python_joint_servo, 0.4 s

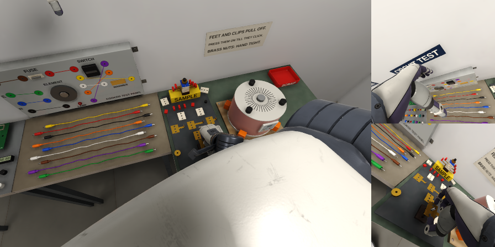R joints -32 42 -21 131 -13 -66 65, 301 -265 850, 0 0 -100, 96 -29 0, 23, tips 17 20 107, 17 72 108, 6 45 63, -10 43 56, -22 42 51. L joints 99 7 -69 76 59 -98 61, 624 -35 1322, 0 0 -100, -100 0 0, 96, tips 15 12 123, 21 -106 124, 4 -106 125, -13 -107 122, -28 -104 102. Torso joints 827. Base. Head -34 60. Camera 105 -37 1521, 41 -28 -87, -56 -83 0
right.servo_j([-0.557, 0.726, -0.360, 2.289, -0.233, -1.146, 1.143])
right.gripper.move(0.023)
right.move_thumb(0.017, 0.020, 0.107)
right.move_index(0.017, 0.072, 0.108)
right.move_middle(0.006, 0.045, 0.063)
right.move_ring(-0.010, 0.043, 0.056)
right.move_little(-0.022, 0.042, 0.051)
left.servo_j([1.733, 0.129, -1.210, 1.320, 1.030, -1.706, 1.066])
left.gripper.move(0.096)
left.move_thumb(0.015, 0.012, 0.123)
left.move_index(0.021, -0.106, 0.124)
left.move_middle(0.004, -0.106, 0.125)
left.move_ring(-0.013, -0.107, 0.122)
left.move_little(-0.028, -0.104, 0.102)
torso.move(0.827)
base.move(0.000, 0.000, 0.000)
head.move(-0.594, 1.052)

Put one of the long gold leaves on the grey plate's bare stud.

right.servo_j([-0.556, 0.712, -0.368, 2.257, -0.250, -1.119, 1.148])
right.gripper.move(0.008)
right.move_thumb(0.017, 0.035, 0.102)
right.move_index(0.019, 0.057, 0.102)
right.move_little(-0.021, 0.041, 0.052)
head.move(-0.596, 1.050)
